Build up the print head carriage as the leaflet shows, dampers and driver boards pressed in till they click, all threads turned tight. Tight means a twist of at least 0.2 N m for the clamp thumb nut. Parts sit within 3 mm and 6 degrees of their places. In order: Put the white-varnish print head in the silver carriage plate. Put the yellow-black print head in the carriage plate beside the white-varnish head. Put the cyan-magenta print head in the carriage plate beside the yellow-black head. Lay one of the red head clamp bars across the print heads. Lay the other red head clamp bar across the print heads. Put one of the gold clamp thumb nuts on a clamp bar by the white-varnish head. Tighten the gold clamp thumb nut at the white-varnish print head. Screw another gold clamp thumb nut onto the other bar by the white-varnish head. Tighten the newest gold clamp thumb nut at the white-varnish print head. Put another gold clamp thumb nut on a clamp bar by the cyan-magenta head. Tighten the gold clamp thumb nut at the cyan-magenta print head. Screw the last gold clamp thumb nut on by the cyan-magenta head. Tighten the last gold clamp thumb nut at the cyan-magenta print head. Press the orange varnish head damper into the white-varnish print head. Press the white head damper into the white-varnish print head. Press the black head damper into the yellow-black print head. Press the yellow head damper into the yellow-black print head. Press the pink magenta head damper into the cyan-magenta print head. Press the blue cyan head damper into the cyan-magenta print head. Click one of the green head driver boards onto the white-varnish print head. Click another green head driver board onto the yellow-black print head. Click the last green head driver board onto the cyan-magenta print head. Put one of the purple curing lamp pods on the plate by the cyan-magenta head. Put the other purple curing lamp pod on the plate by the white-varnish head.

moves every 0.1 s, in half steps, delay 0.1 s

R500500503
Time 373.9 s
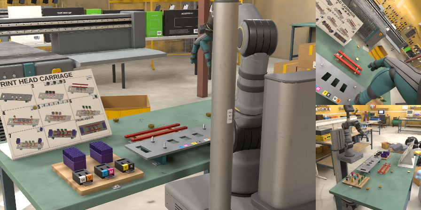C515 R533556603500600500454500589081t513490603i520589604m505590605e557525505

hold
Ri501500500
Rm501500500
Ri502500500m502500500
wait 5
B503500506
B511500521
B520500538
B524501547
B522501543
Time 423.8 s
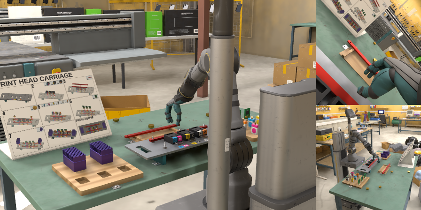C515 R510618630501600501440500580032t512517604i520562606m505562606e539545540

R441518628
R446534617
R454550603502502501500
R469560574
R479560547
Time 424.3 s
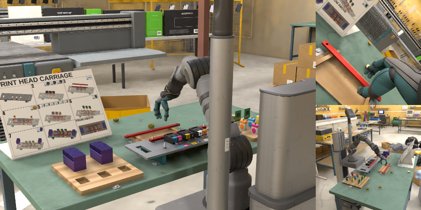C515 R498622656501600499442501581032t512517604i520562606m505562606e528558561

R492548524
R497532510
R499518504
hold
hold
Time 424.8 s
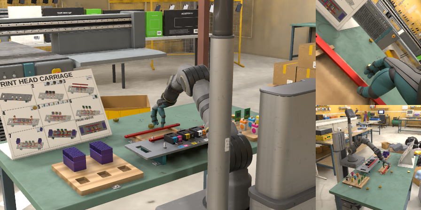C515 R495631662500600500442500581032t512517604i520562606m505562606e526564568

hold
hold
R503506500t500502500i500496500m500497500
R503514500t500505500i500494500m500494500
R503520500i500494500
R503522500t500504500i500493499m500494499
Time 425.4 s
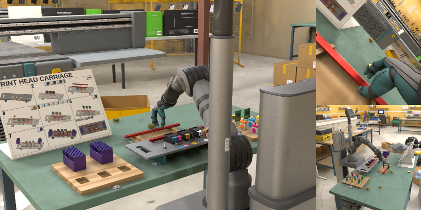C515 R495632662500600500442500582028t513519604i520559606m505559606e526564568

Rt500504500i500494499m500494499
R500508500i500494500m500495500
Rt500504500m500496500
Rt500504500i500496500m500496500
Rt500499500i500501500
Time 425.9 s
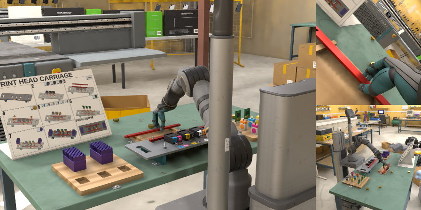C515 R496635662500600500442500581015t513524604i520551606m505551605e526565569

Rt501507498i499495498m500497498
Rt502516495i498491497m500494497
Rt502523492i498489496m500491496
Rm500491496
R500498500i499489496m499490496
R500486500t502521492
R500470500
R500458500
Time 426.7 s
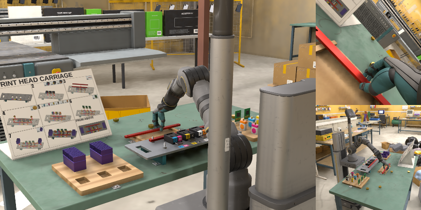C515 R496635662500600500442500582011t513526604i521549605m505549605e526565568

R500452500500504500500
R504446495500516500500
R506440489500532500500
R511438473500552500500
R516440459498566499500
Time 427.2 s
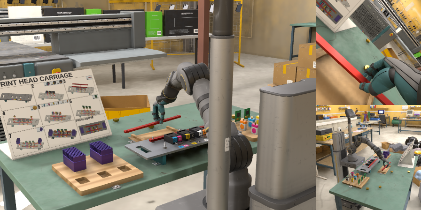C515 R496625661500600500448500585011t513526604i521549605m505549605e525562565

R521450446500576500500e452466414
R524460438500580500500
R525472437500582500500
R525478437501582498500
R526484439500582497500
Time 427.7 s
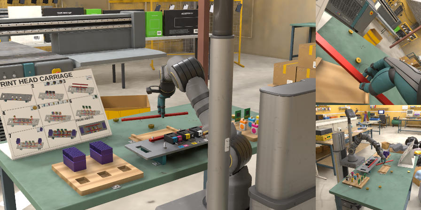C515 R499617653500600499488501599011t513526604i521549605m505549605e517556550

R526488439500582497500
R525490441500582497500
R523492440500584497500
R522494441500584497500
R521494443500584497500
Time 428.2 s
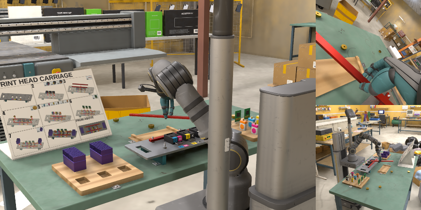C515 R504614639500600499547501588011t513526604i521549605m505549605e507558538

R522496444500582497500
R522496444500582497500e458542493
R522496444500582497500
R521496443500582497500
R523496442498582499500
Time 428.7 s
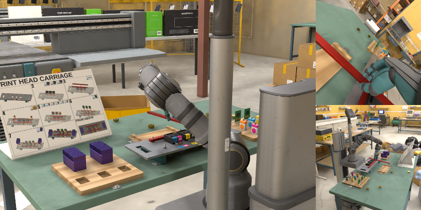C515 R508613628500600499586500550011t513526604i521549605m505549605e498565535

R523496442498582499500
R525496441498582499500
R523496440498582499500
R523496440498582499500
R524496438498582499500
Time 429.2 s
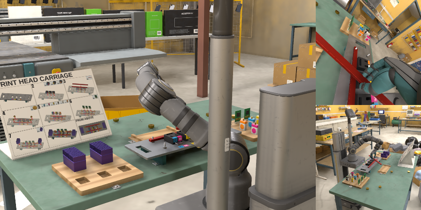C515 R512613618500600499600500503011t513526604i521549605m505549605e495570537

R527494435497582498500
R528492433497582498500
R529486439498582499500
R527484451497578500500
R521500473497570500500e515492529
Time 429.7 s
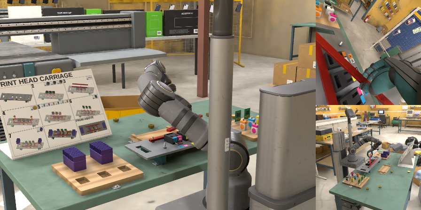C515 R518611604501600499584499445011t513526604i521549605m505549605e495571539

R511520496497558500500e522488537
R504528505497540500500t503521492i497488496m500490495e521486531
R501524506e517486518
R500514503e511490506
R500506500500502500500
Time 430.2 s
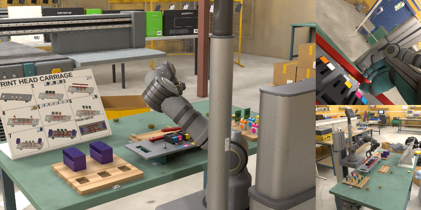C515 R520613601500600498560498420011t513526604i521549606m505549605e498569544

R502502501
hold
hold
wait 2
R500502500
R501506498
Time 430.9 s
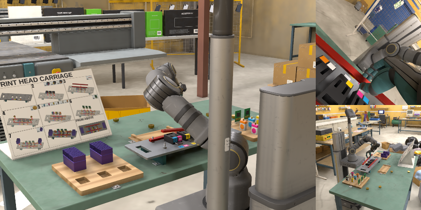C515 R520615601500600498558498418011t513526604i520549606m506549605e498568544

R501510498
R501512498
R501514498
R503514500
R502514501
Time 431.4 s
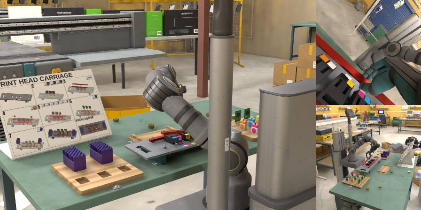C515 R520617601500600498558498418011t513526604i520549606m506549605e498569544

hold
hold
R500502500
hold
hold
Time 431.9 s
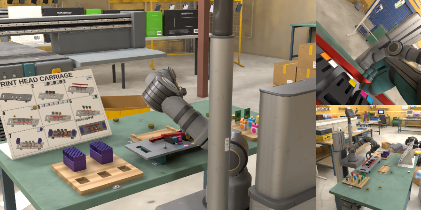C515 R520618601500600498558498418011t513526604i520549606m506549605e498569544

hold
hold
hold
hold
R502502501
R502508501
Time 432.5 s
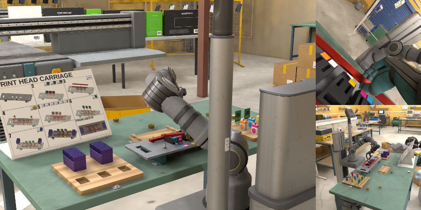C515 R520619601500600498558498418011t513526604i520549606m506549605e498569544

R502512501
R502512501
R502512501
R502514501
R502514501
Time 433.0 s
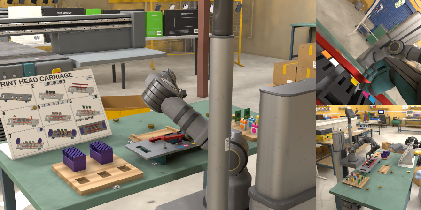C515 R520621601500600498558498418011t513526604i520549606m506549605e497570544

R502514501
R502514501
R502514501
R502514501
R502512501
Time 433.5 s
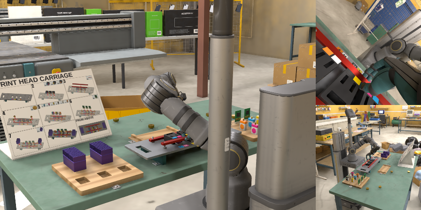C515 R520624601500600498558498418011t513526604i520549606m506549605e497571544

R502510501
hold
R502502501
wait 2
R502500501t502513496i499494498m499495498
Rt500501500i500499500m500499500
Rt500499500i500501500m500501500
R502502501t500499500i500502500m500502500
Rt500499500i500502500m500502500
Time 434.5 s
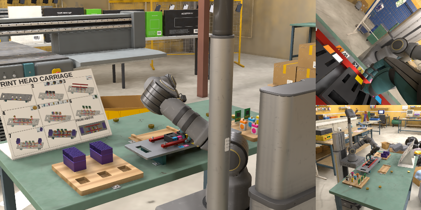C515 R520625601500600498558498418013t513524605i521550606m506550605e496571544

R502500501t500498500i500503500m500503500
R502486501t500492500i500509500m500508500
R500472500t500486499i499514499m500513500
R500462500i499513500m500512500
R501458498500496500500t500495500i500508500m500508500
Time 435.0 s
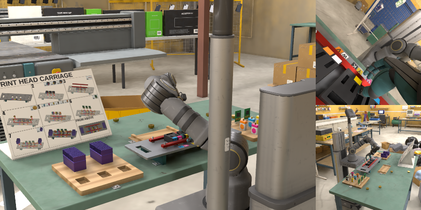C515 R520624601500600498558498418029t513517605i520559606m506558605e497571544

R502458491500482500500i500503500
R503462480500464500500
R505470461500442500500
R506478442500422500500
R507484430500404500500
